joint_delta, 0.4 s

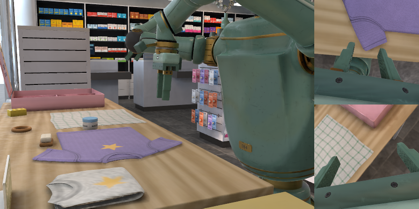R joints 111 34 66 101 68 139 44, 266 -730 259, 47 -41 -78, -66 -75 -1, 110. L joints 133 -3 -102 99 139 -88 114, 398 -87 155, 7 -1 -100, -14 -99 0, 45. Torso joints 209. Base. Camera 781 738 267, -40 -90 -15, -91 40 1

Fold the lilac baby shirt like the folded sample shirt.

R499500500501501500500500 L475531447526425548543493 B500500500
